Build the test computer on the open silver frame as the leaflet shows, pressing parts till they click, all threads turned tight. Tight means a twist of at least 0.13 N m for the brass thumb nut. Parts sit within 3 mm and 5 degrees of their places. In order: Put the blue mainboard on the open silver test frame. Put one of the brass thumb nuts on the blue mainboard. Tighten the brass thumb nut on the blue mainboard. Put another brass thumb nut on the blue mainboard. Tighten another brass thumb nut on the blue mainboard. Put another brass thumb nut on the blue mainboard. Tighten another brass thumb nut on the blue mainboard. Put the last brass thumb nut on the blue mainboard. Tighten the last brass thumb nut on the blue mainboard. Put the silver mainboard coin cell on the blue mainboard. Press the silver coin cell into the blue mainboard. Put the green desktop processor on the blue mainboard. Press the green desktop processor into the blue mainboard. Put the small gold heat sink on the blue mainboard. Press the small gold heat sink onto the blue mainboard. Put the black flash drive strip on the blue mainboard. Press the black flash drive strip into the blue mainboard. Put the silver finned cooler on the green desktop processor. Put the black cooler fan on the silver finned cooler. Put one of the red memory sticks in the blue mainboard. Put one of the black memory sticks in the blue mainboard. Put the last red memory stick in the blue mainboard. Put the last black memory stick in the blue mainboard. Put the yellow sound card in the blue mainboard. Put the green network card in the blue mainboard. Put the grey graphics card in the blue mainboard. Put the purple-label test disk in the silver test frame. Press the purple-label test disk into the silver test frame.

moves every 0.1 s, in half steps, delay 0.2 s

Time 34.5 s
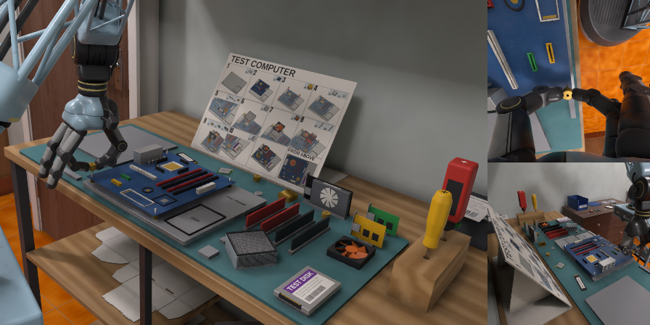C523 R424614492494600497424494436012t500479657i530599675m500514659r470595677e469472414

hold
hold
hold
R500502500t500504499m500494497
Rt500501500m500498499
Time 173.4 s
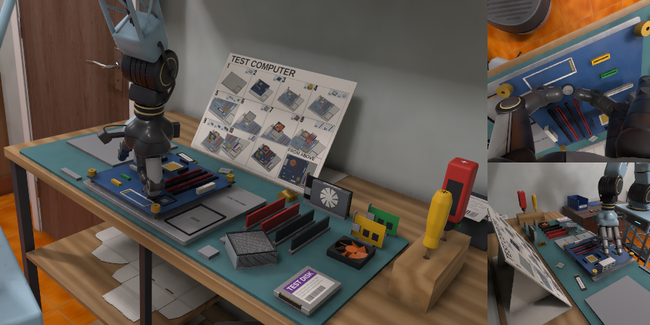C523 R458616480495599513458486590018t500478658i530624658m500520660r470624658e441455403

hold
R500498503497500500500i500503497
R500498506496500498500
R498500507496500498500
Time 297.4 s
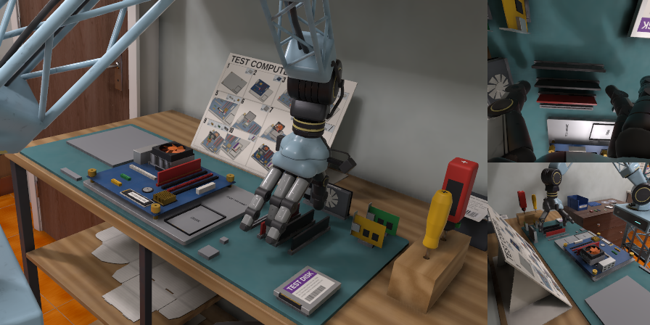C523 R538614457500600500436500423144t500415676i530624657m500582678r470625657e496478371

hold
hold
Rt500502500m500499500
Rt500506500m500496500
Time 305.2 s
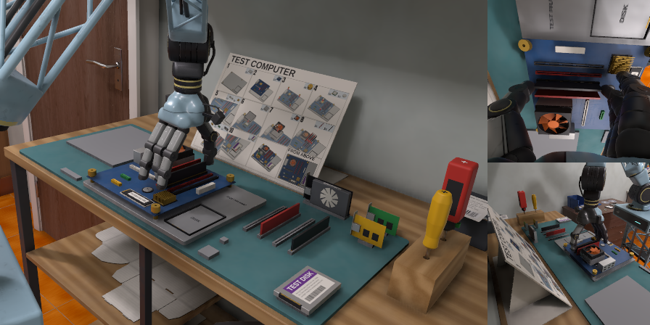C523 R476608495500600500435500424127t500423676i530594677m500573679r470595677e477471401

Rt500500501m500500501
Rt500496501i500502499m500505501r500502499
Rt500494500i500516492m500508500r500516491
Rt500494499i500517491m500506499r500517491
Rt500497499i500516490r500516490
Rt500500499i500513491r500515489
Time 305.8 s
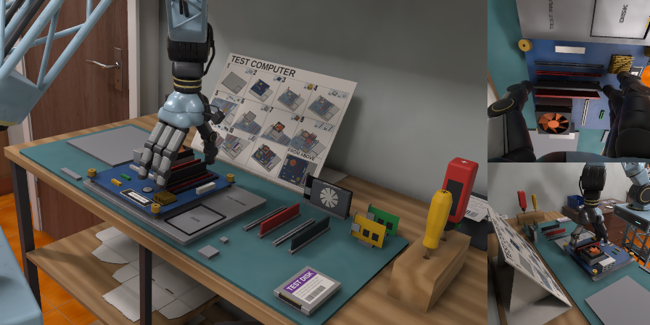C523 R476608495500600500435500424137t500418677i530598675m500579679r470598675e477471401

Ri500513490r500512490
Ri500510492r500510492
R500498500i500505495
Ri500504496r500503498
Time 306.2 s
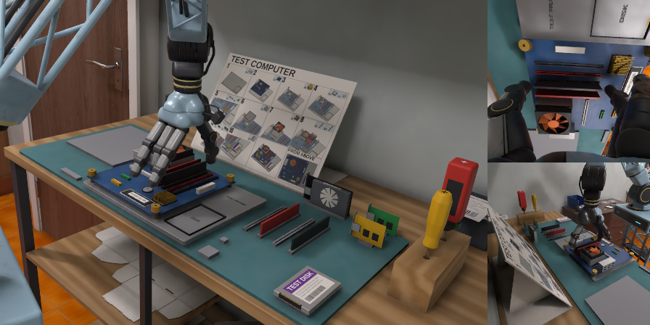C523 R476608495500600500435500424142t500416676i530619662m500581678r470619662e477471401

Ri500505496
hold
R500496500
R501486499i500501499
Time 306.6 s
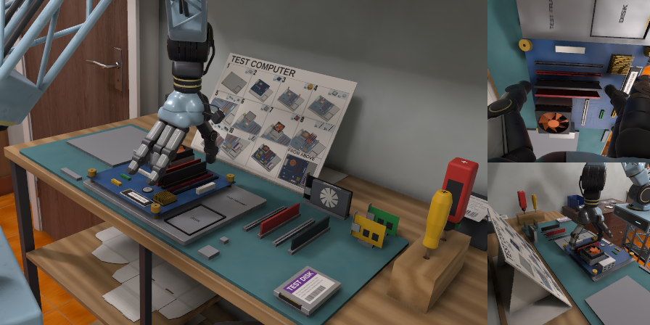C523 R476608495500600500435500424141t500417676i530621660m500581678r470625657e477471401

R511482495t500499500m500501500
R527486485
R550496472
R573502455t500499500
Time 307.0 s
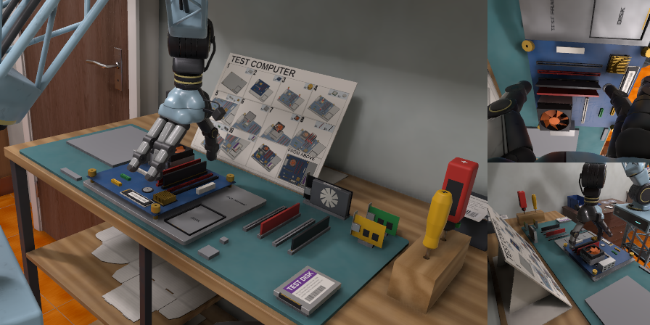C523 R477605495500600500435500424142t500417676i530625657m500581678r470625657e476470400

R592504446500498500500
R601506440
R603506440
R603506440
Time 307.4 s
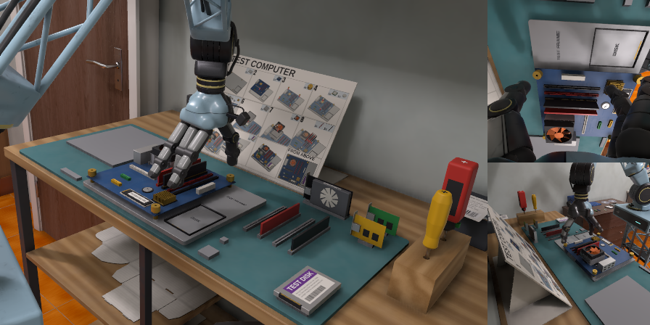C523 R492605486500600500436500423144t500415675i530625657m500582678r470625657e480470392

R599506442499500499500
R593506444
R582504453
R566504459
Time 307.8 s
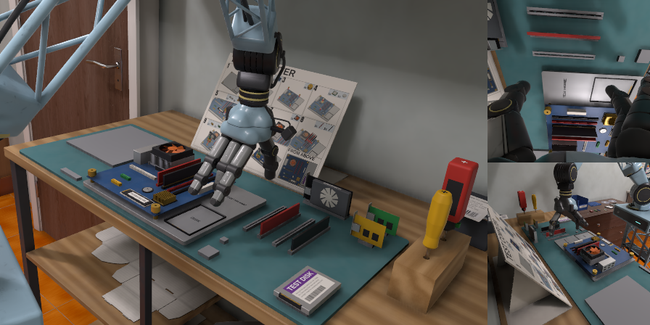C523 R514606474500600500436500423144t500415675i530625657m500582678r470625657e487472381

R547504472
R530502482
R516500491
hold
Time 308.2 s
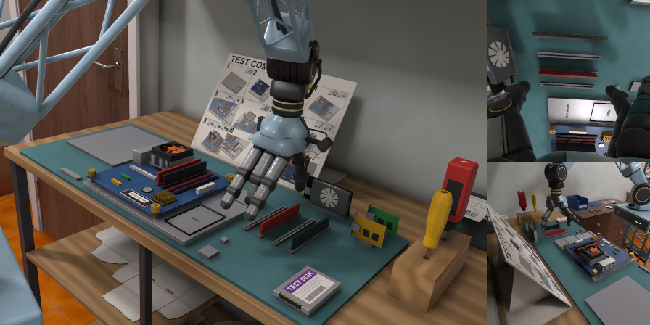C523 R529607465500600500436500423144t500415675i530625657m500582678r470625657e491475375

hold
hold
R500510500
R499518499500502500500
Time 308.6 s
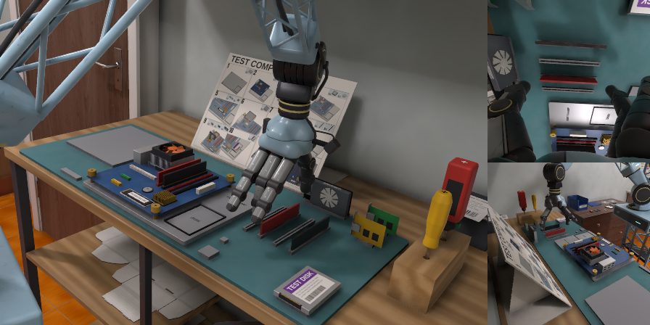C523 R531607463500600500436500423144t500415675i530625657m500582678r470625657e492475375

R499528499
R499530499
R500526500
R500516500
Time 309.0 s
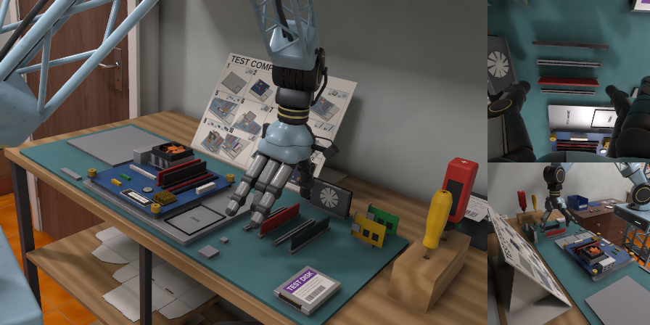C523 R530611463500600500436500424144t500415675i530625657m500582678r470625657e493476375

R499508499
hold
R500500500
hold
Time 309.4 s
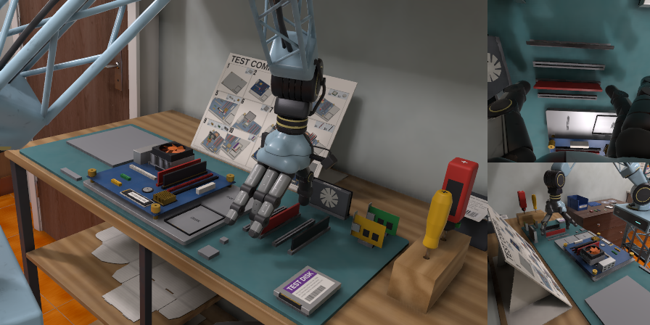C523 R530615463500600500436500423144t500415675i530625657m500582678r470625657e495478377

Rt500503500m500499500
Rt500506500m500495500
hold
Rt500504500m500496500
Rt500502500m500496500
Rt500502500m500496500
Rt500503500m500496500
Rt500504500m500496500
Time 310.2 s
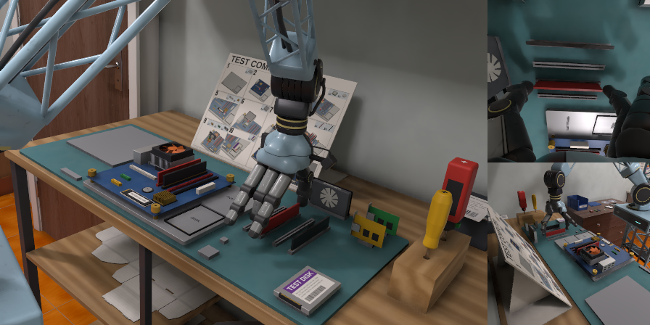C523 R530615463500600500436500424131t500421676i530625657m500576678r470625657e495478377

Rt500504501i500499501m500493501
Rt500516503i500495504m500473502r500497503
Rt500529503i500493506m500454499r500493506
Rt500534502i500493506m500448497r500491508
Rt500535501i500492506m500448495r500492506
Rt500535501i500492506r500492506
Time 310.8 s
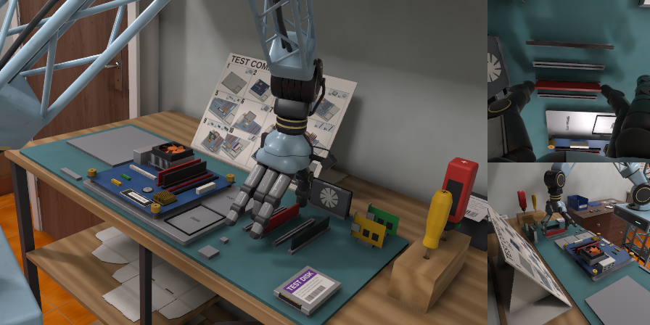C523 R530615463500600500436500424125t500424676i530620661m500571679r470620661e494478376

Ri500492506r500493505
Ri500492505
Ri500492505
hold
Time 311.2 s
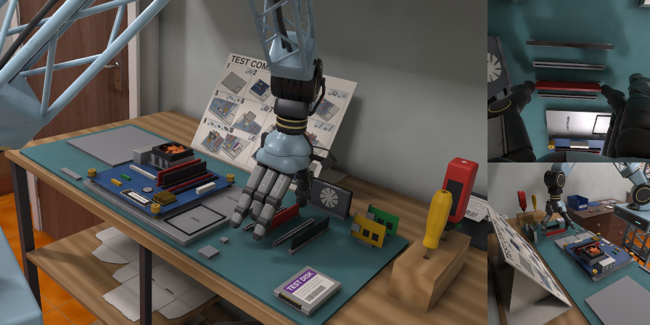C523 R530615463500600500436500424124t500424676i530611668m500571678r470608671e494478376

Ri500493504m500447496r500502499
R500494500
R500480500
R491470505i500497501m500447495
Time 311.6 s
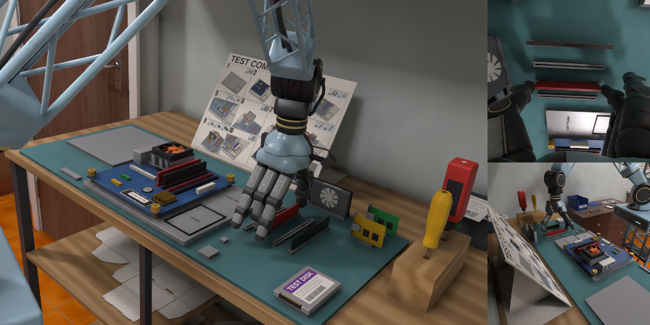C523 R530615463500600500436500424124t500424676i530602673m500571679r470607671e494478376

R473468515
R448472530i500498501
R424474545i500496501
R405474554
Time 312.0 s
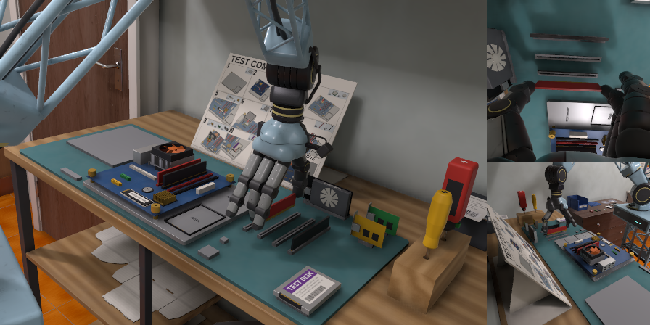C523 R527609465500600500436500424124t500424676i530598675m500571678r470608670e492475376

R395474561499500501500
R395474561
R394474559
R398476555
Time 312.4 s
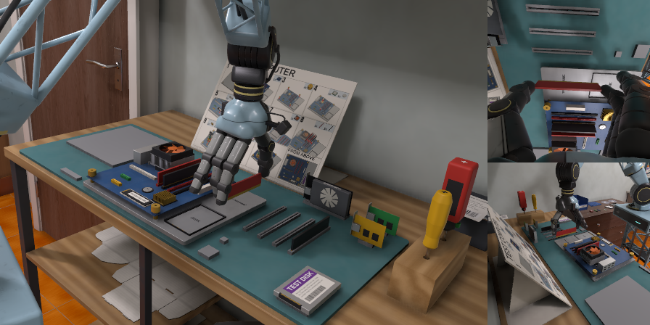C523 R506603478500600500435500424124t500424676i530594676m500571678r470608670e484470383

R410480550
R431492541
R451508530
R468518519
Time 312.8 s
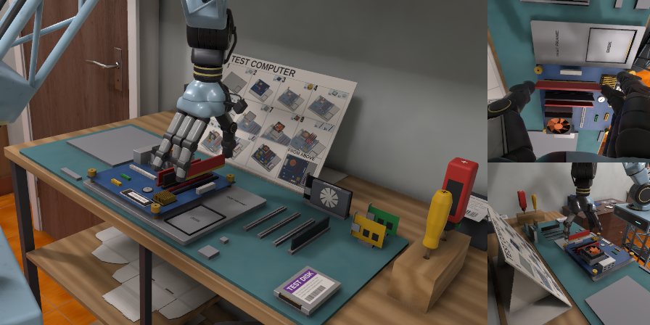C523 R486599489500600499435500424124t500424676i530594676m500571678r470608670e476467392

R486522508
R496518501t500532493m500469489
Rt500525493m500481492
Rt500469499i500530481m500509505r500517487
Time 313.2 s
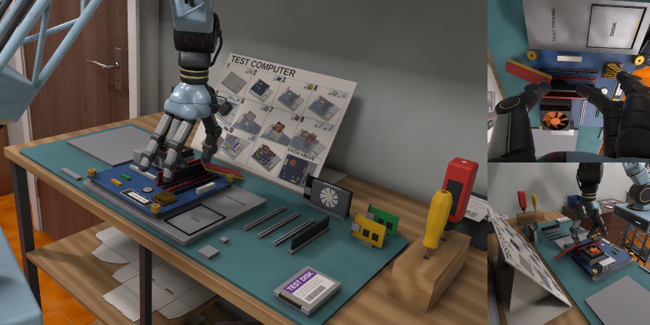C523 R480603492500600499435499424042t500455677i530594676m500521674r470608670e476468397

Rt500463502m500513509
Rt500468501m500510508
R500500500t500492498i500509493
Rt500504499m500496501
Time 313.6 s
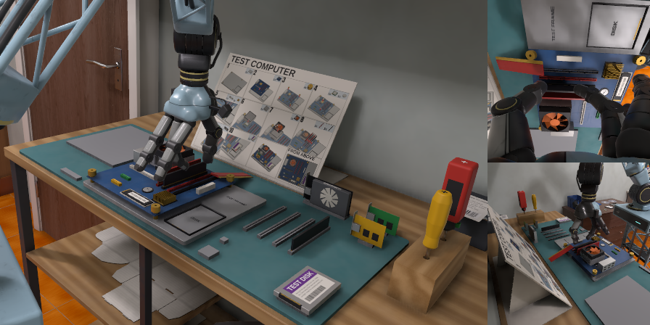C523 R480603492500600499435499424057t500441677i530620661m500521677r470620661e476469397

Rt500513500m500500501r500503497
Rt500516500m500524500
Rt500510500m500528500
Rt500501500m500527499r500503497
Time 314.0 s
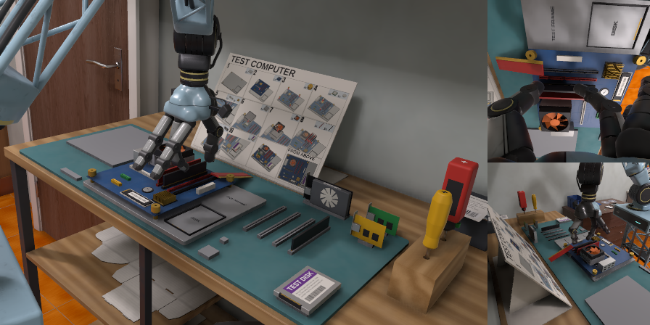C523 R480603492500600499435499424054t500443676i530625657m500520679r470623659e476469397

Rt500493500m500518499
Rt500490500m500514500
Rt500488500m500513500
Rt500488500m500512500
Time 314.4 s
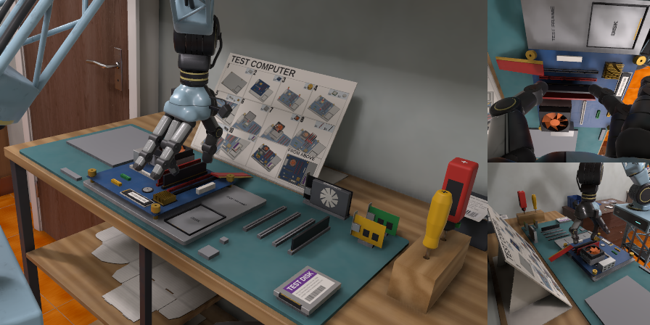C523 R480603492500600499435499424081t500447676i530625657m500551678r470622659e476469397

Rt500488500m500512500
Rt500487500m500511500
Rt500486500m500511500
Rt500487500m500511500
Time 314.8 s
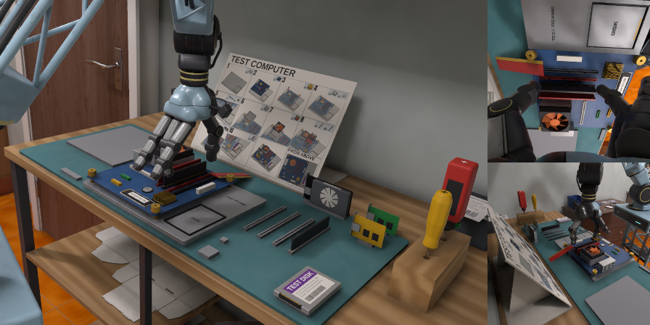C523 R480603492500600499435499424110t500433676i530625657m500566679r470622659e476469397

Rt500488499m500512499
hold
hold
Rt500497500
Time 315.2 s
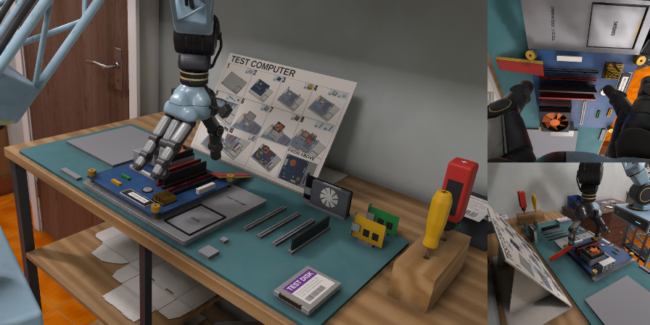C523 R480603492500600499435499424138t500419676i530625657m500580678r470622659e476469397

hold
hold
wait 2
R500494500
R500488500
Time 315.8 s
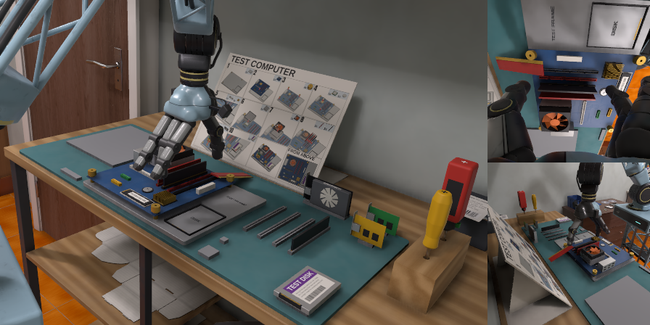C523 R480603492500600499435499424144t500415676i530625657m500582678r470622659e476469397

R500488500
R500490500501500499500
hold
hold
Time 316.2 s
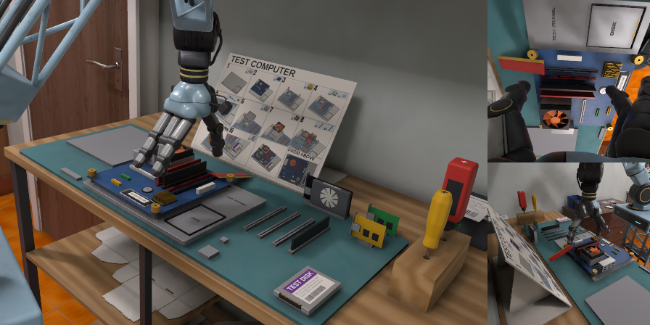C523 R480601493500600500435500424145t500415676i530625657m500582678r470622659e475468396

hold
hold
hold
hold
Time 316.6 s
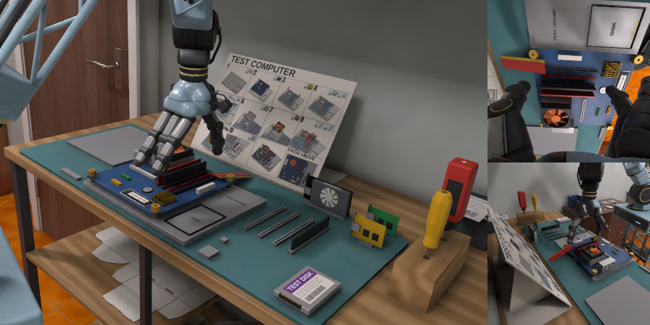C523 R480601493500600500435500424145t500415676i530625657m500582678r470622659e475467396

Rt500498500m500503500
Rt500495500m500505500
Rt500493500m500507500
hold
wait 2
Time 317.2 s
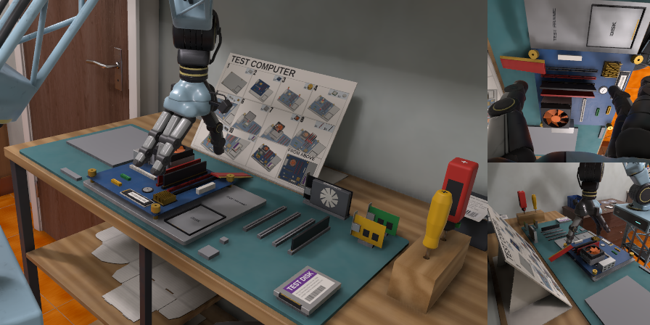C523 R480601493500600500435500424152t500409676i530625657m500589678r470622659e475467396

hold
hold
R499486499t500504500m500495500r500503497
R500472500500502500500t500507500m500492500
R504468502499508499500t500510500m500490500
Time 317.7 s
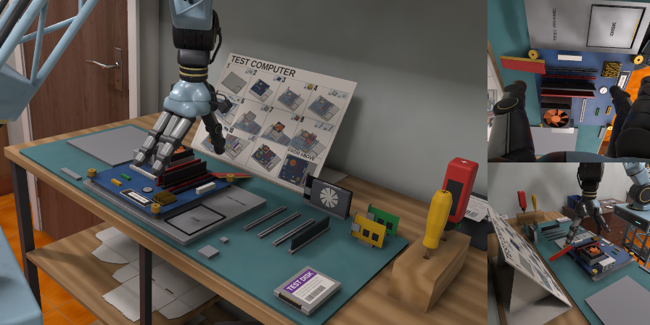C523 R480601493500600500435500424152t500407676i530625657m500590678r470622659e475467396

R510474507497516500500t500510500m500490500r500503497
R518488516494530497500t500510500m500490500
R526498525493546496500t500508499m500489500
R532504531490558495500t500507499m500489500
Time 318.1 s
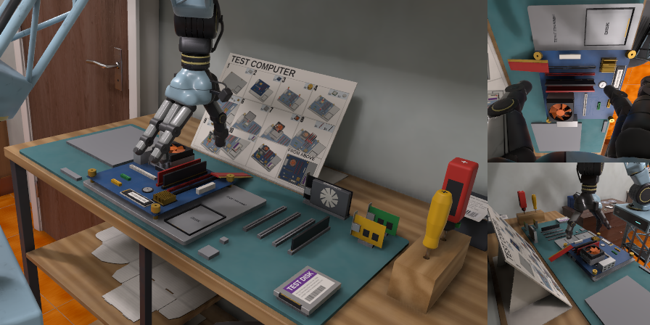C523 R481595494501600499429500430135t500419676i530625657m500577678r470621660e472466395

R537504534489564494500t500506499m500489500
R539506535487566495500t500507500m500489500
R539506535487566495500t500508500m500489500
R540506534487566498500t500508500m500488500
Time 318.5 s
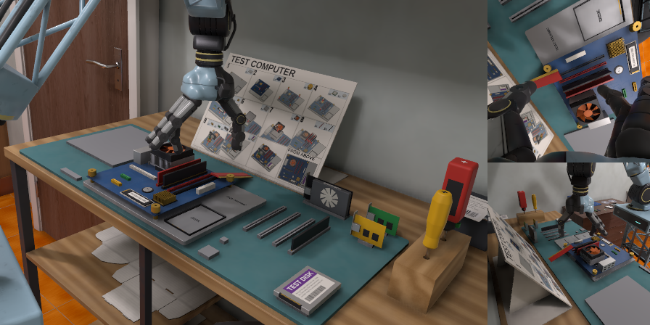C523 R489595500502600490405499467114t500427676i530625657m500564678r470621660e472469405

R540506534487566501500t500509500m500488500
R540506534487566501500t500509500m500488496
R539506532489564503500t500509500m500488491
R535510528490556504500t500509500m500489486
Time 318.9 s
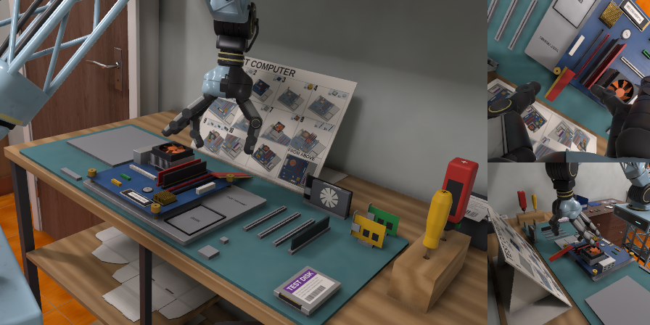C523 R497596507495598481402498518091t500436676i530625657m500550678r470621660e476477417

R531518523493548504500t500510500m500490486
R522538518496536504500t500510500m500496493
R514554512497524503500t500510495m500496496
R511566506499514501500t500510490
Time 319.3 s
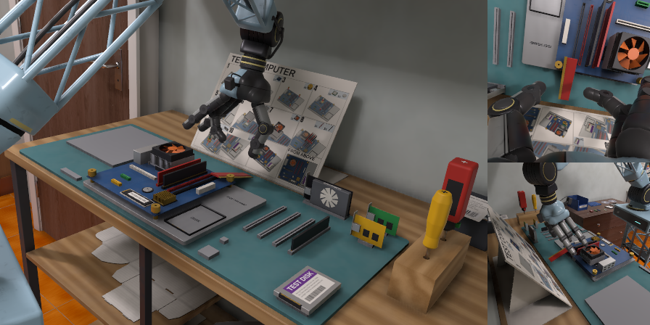C523 R504599513484596479417498556066t500446676i530625657m500535662r470621660e480487426

R506564503500508500500t500511485
R503548500t500510486
R500530500t500504493
R500514500t500501497
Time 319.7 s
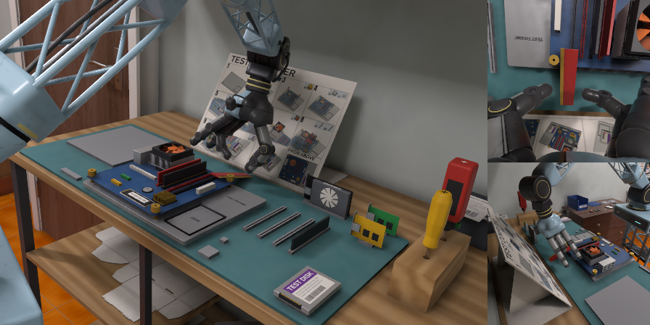C523 R506613514480596479423498564050t500460665i530625657m500533660r470621660e485494431

Rt500500499
Rt500502499
Rt500500502i500499501m500496498r500503497
R499500499t500500501i500499500m500500499r500504496
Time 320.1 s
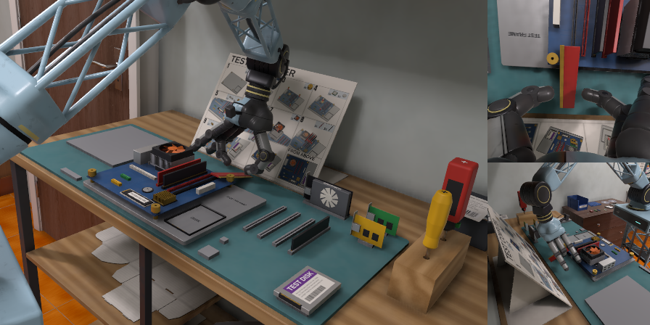C523 R506616514480596479423498564046t500463658i530625657m500533660r470621660e485496432

R497504497m500498499
R496510496t500502499i500501499m500502501r500503497
R497514494
R497516494
R497514497r500503497
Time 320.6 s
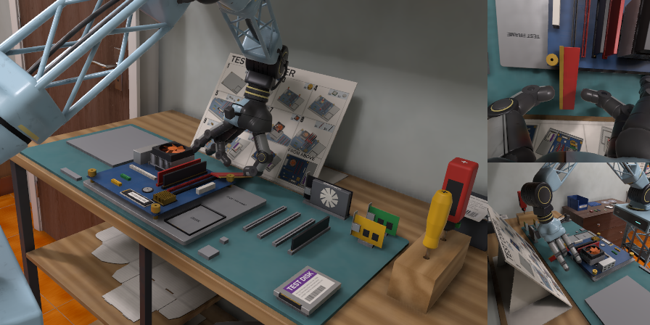C523 R505617514480596479423498564044t500464659i530624657m500531659r470620661e485496432

R499510499r500503497
R499506499r500503497
Rr500503497
hold
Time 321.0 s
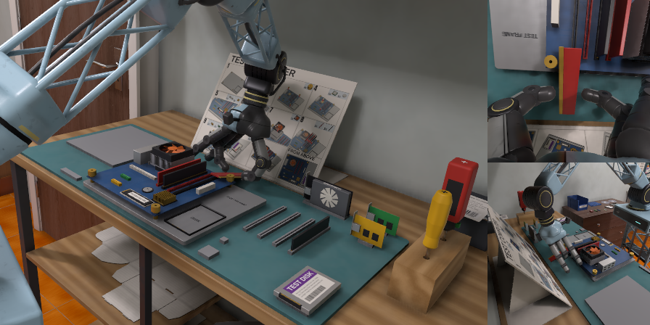C523 R505620513480596479423498564044t500465658i530625656m500532660r470618663e486497432

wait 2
Rt500503500m500498500r500509492
Rt500507500m500495500
hold
Rm500495500
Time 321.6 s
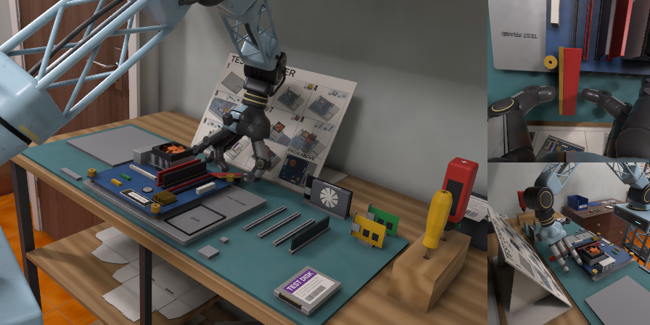C523 R505620513480596479423498564043t500466658i530625656m500532660r470616664e486497432

Rt500503499m500495500
Rt500503499m500495500
Rm500495500
Rt500503500m500495500
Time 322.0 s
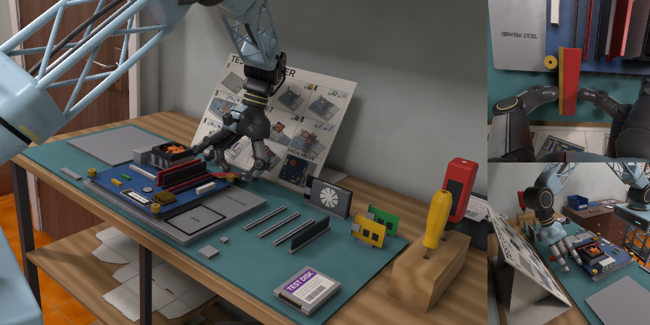C523 R505620513480596479423498564031t500472658i530625656m500526660r470620661e486497432

Rt500498500m500499500
Rt500500499i500498502m500497498r500504497
Rt500501498i500493506m500496497r500500499
Rt500502499i500493506m500496498r500497502
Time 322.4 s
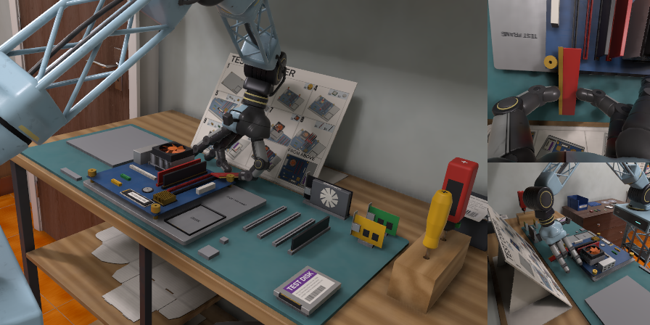C523 R505620513481596479423498564027t500473658i530625656m500523660r470620661e486497432

Rt500503499i500492506m500495499r500494505
Ri500492506r500492506
Ri500492506r500492506
Ri500492505r500495503
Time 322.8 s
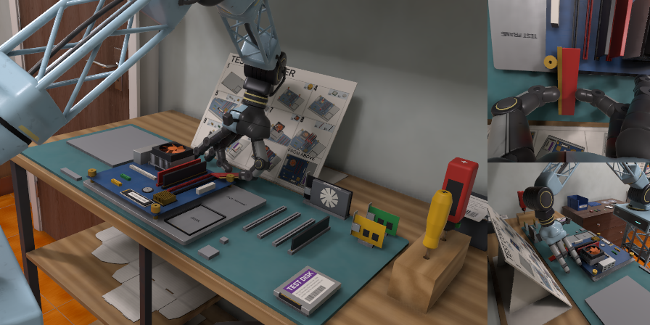C523 R505620513481596479423498564024t500473657i530617663m500521659r470618663e486497432

R500500500t500503499i500493504r500495503
R500496500t500504499
R499494499499498501500i500496503r500496502
R497490500
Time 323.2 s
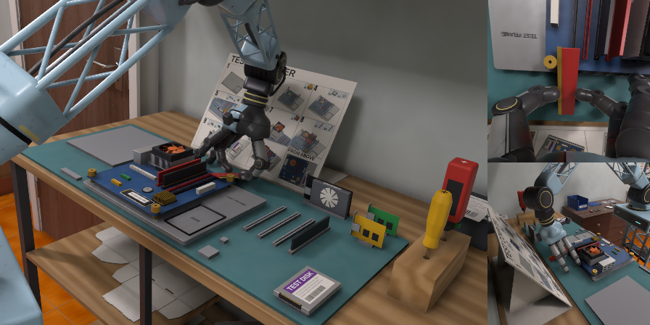C523 R505620513480596479423498564024t500473657i530609668m500520660r470610668e486497432

R499482501
R500474500m500495498
R501468499
R501466499
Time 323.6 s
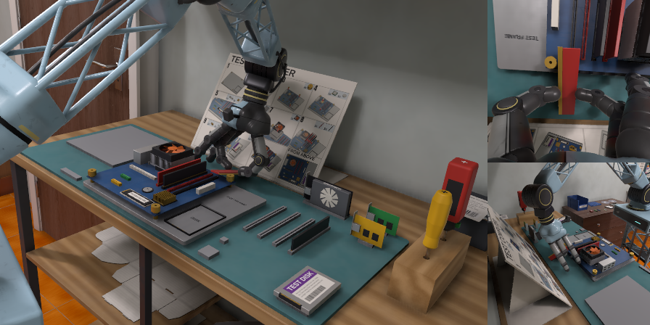C523 R504617513480596478423498563023t500474658i530606671m500521660r470606670e486496432

R500464497501504499500
R499468490501510499500
R499476482500518500500
R499484476500526500500
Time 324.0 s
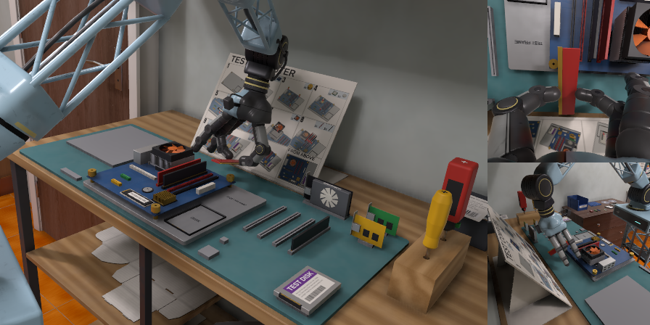C523 R504610513480596480424498565023t500474658i530606671m500521660r470606670e484492430

R498494472501534499500
R497498467503536497500
R497500465503538497500
R500500465500538497500
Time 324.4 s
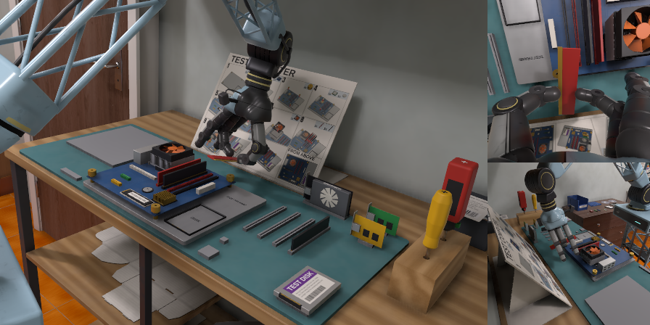C523 R504607508478596485439498579023t500474658i530606671m500521660r470606670e482487424

R498498466500538497500
R497500465503536497500
R498500463503536497500
R497500465500538497500
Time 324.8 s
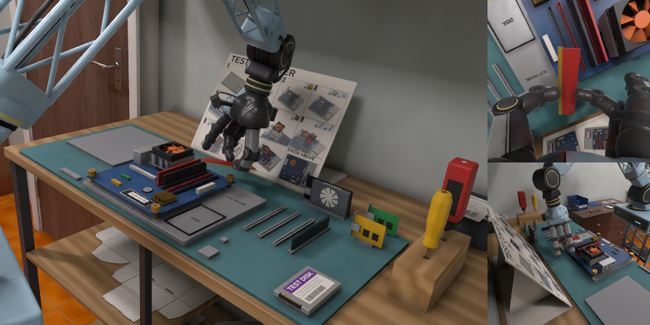C523 R503607500477597492464499593023t500474658i530606671m500521660r470606670e479480417

R497500467500538497500
R495498466500536497500
R497500465500538497500
R498500466500538497500
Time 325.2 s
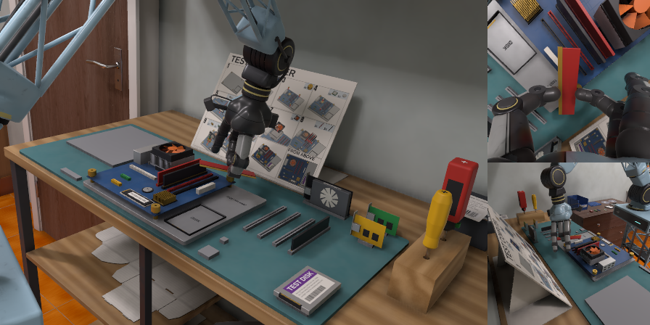C523 R503608493478598500492499600023t500474658i530606671m500521660r470606670e474473411

R498500466499536496500
R497500465499536496500
R495500466499538496500
R495500466500538497500
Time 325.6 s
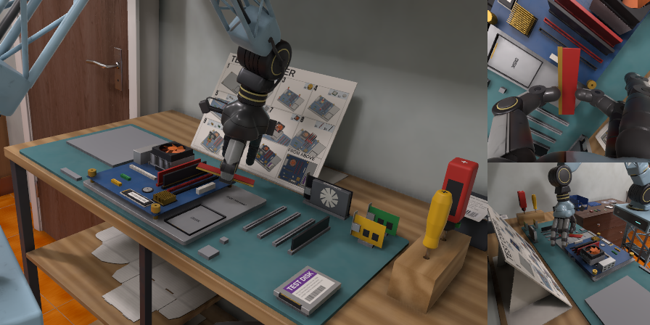C523 R502608486482598505520499598023t500474658i530606671m500521660r470606670e468467406

R497500465497536497500
R497500467497536497500
R495500466497536497500
R495498466497536497500
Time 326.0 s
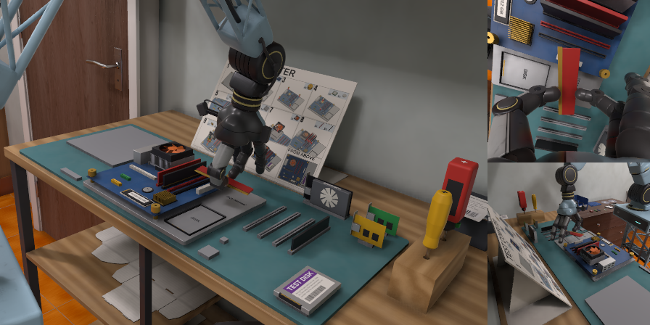C523 R501608478486599508547499588023t500474658i530606671m500521660r470606670e462463402

R497500467497538497500
R497500467497538497500
R495502466497536497500
R495500466497536497500
